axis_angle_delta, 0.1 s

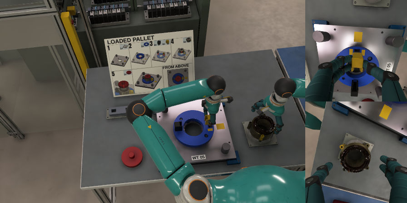R 396 -137 126, 3 2 -100, 90 42 4, 114, tips 0 -66 146, 12 65 147, -12 65 146. L 438 97 125, 2 0 -100, -100 -1 -2, 20, tips 0 22 145, 12 -15 146, -12 -15 146. Base. Camera -207 332 1233, 56 0 -83, -9 -99 -6

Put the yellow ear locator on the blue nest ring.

right position: 0.0 0.0 0.0; thumb: 0.0 0.0 -0.1; index: 0.0 0.0 0.0; middle: 0.0 0.0 0.0
left position: -0.1 -0.3 -0.2; rotation: -0.33 -0.26 -0.91 0.7; gripper: 0.5; thumb: 0.0 -2.6 -1.2; index: 0.0 1.9 -0.8; middle: 0.0 1.9 -0.8
